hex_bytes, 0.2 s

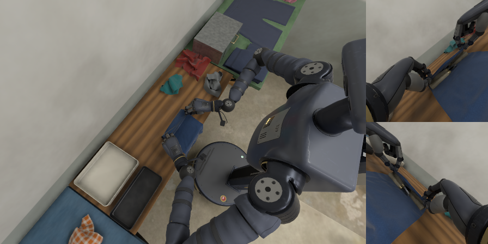R 82 833 395, -62 78 1, -78 -62 3, 0, tips 16 45 122, 24 56 125, 6 53 124, -10 43 56, -22 41 51. L -15 830 246, -29 79 55, 39 62 -68, 0, tips 16 -45 122, 25 -56 125, 5 -52 123, -10 -43 56, -22 -42 51. Base. Camera 876, 6 92 38, 100 -7 0

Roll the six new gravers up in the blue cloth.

8097D580E800800800FFF80080080080080080080080080080080080080080080080D8258117FB7FB80BFFF800800800800800800800800800800800800800800800800800800
